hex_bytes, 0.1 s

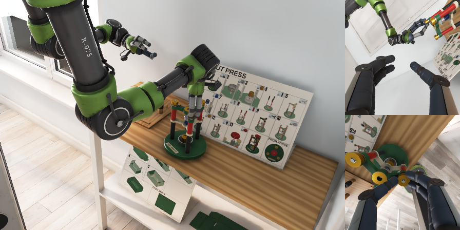R 106 573 901, 0 100 0, 10 0 -99, 16, tips 0 -17 144, 12 15 146, -12 17 146. L -59 451 1144, 58 -15 -80, 61 73 30, 32, tips 0 25 146, 12 -24 147, -12 -24 147. Base. Camera 770, 4 55 84, 100 -7 0

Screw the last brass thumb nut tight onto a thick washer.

800800800800800800DEC8007C281480083480D80083580E800800800800800800BF0800800800800800800800800800800800800
